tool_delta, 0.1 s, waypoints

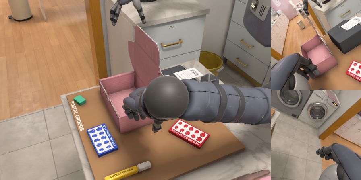R -33 426 952, 0 100 0, -100 0 -5, 96, tips 15 -12 123, 21 106 124, 4 106 125, -13 107 122, -28 104 102. L 30 457 444, 6 99 13, 39 9 -91, 31, tips 15 -24 124, 21 -70 125, 4 -70 125, -12 -71 122, -28 -73 109. Base. Camera 574, -1 63 78, 100 2 0

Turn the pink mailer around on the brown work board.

R500501501t500500500 L503472503500500500499t500500500i500500501m500500500r500499500l500500500 B499500500
